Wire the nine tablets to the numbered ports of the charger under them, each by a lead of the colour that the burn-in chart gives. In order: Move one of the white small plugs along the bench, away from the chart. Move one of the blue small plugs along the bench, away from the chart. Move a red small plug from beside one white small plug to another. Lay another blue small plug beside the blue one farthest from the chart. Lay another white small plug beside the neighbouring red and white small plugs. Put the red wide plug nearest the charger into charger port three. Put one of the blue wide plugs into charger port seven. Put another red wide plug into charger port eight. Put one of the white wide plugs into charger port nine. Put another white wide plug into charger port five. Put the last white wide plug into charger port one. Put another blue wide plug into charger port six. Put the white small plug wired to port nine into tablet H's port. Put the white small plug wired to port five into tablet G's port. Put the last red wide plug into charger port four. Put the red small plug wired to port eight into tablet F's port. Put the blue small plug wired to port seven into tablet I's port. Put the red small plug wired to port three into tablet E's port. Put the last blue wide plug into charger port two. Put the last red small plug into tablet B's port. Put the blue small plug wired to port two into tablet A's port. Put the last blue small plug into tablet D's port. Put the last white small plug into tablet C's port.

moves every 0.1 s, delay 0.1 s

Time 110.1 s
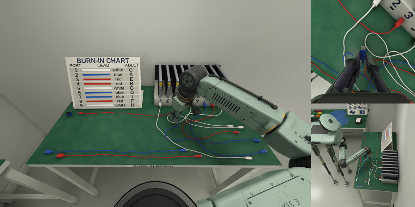C543 R527615356489598514581501559015e585566275 E500543

R556502523502529500500e502498489
R555502524502529500500e501498494
R549505526502525499500e499499504
R543511529501522499500e498502511
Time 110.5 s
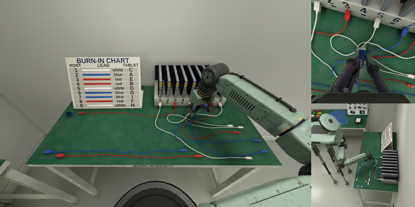C543 R551616366496598519598500520015e586565270 E500543

R530516528501516499500
R518520527501509499500
R507519523501504499500
R501516518
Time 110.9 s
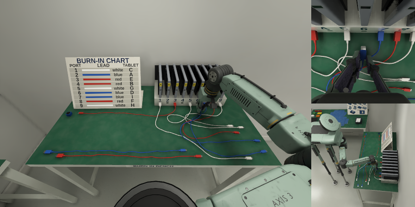C543 R563624378500598520600500499015e585568277 E500543

R498510511
R498504505
hold
R500500500
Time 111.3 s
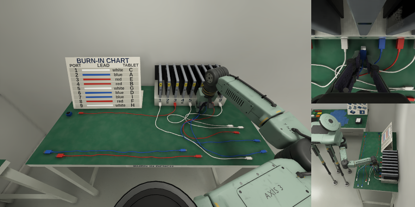C543 R563627382501598521600499499015e584571281 E500543

hold
R500500502
R500500507501500501500
R500501510
R500501509
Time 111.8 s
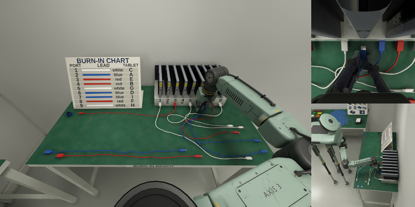C543 R563627384500598521600500499015e584571282 E500543

R500500508
R500499507e497495507
R500499508e497496507
R500499509
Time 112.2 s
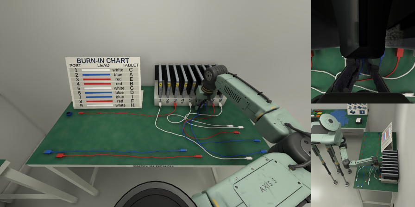C543 R563627387500598521600500499015e583571285 E500543

R500498510
R500498510
R500499508
hold
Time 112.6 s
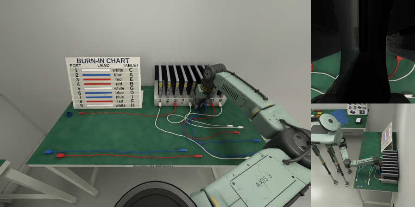C543 R563628389500598519600500499015e581571289 E500543

R500499505
R500499502
R500499501
R500499501
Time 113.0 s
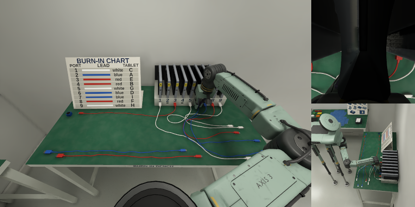C543 R563628389500598520600500499015e581571288 E500543

hold
hold
R500500500500500500500
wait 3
R500500500500500500515
R500500500500500500514
hold
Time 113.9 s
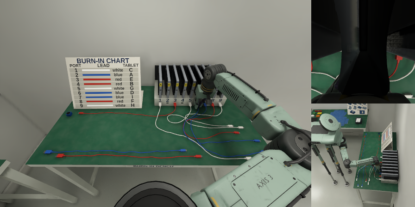C543 R563628389500598520600500499015e582571288 E500543

hold
hold
hold
R500496497501501500500
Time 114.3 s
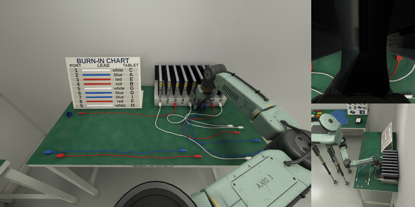C543 R563628389500598520600500499029e582571288 E500543

R502484492501502500500
R507475485500506500500
R516476478498515500500
R524483476496523501500e504484481
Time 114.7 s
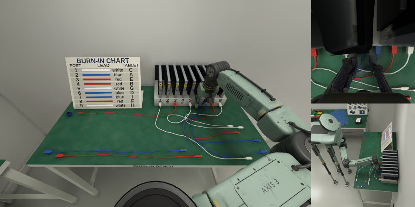C543 R564621385501598521600500494029e583568284 E500543

R529490477496527501500e503486484
R530495479496528501500e502490487
R529498481496528502500e501492491
R529498481496528502500
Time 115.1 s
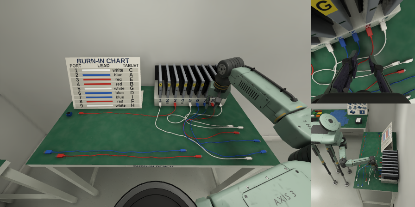C543 R576616375507599515591500458029e584563277 E500543

R529498481497527502500
R530499481497528503500
R529499482497528503500e501496491
R528500482498528503500e501496491
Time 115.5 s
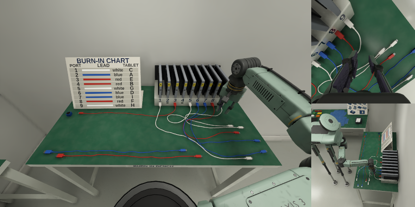C543 R589615367507600507564501423029e585561272 E500543

R529499481498528503500e501497490
R528501482498527503500
R526504483499525503500
R523510485500522503500
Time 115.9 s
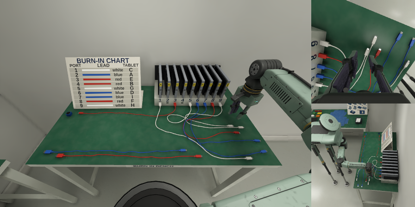C543 R602615359504600501527500404029e586560269 E500543

R518516488500517502500
R512520492500512501500
R506519497500506501500e501505497
R502516499e501504500
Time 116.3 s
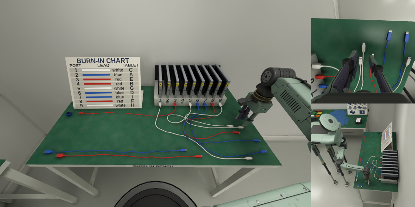C543 R609621353500600501500501400029e587564265 E500543

R500508500e501504501
hold
hold
hold
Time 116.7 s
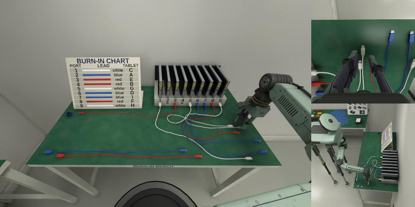C543 R610626353500600500499500400029e587566265 E500543

R502505500500500499490
R504510500
R503512500
R501511500
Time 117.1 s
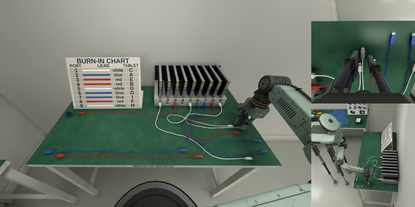C543 R611629353501600500498500400019e587567265 E500543

R500510500
R500508500
R499506500
R498503500
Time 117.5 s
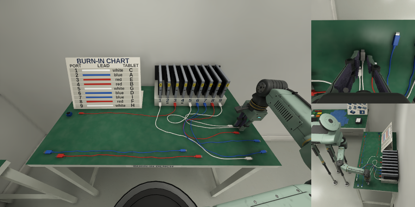C543 R611633353501600500499500400019e588570265 E500543

R497501500
R497500500
hold
R499500500
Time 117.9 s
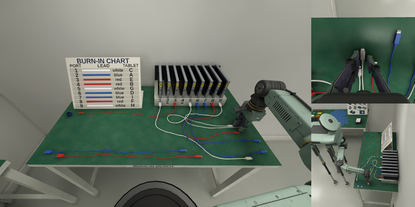C543 R610633353501600500499500400019e588570265 E500543

hold
hold
hold
hold
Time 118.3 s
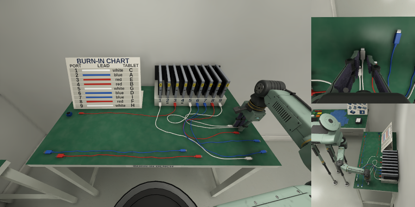C543 R610633353501600500499500400019e588570265 E500543

hold
R500500500499500500481
hold
R500500501500500500500
hold
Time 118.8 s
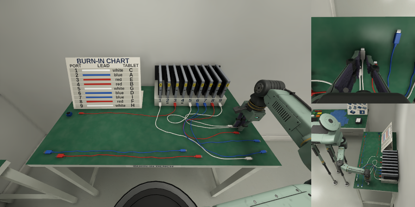C543 R610633353501600500499500400012e588570266 E500543

hold
hold
hold
hold
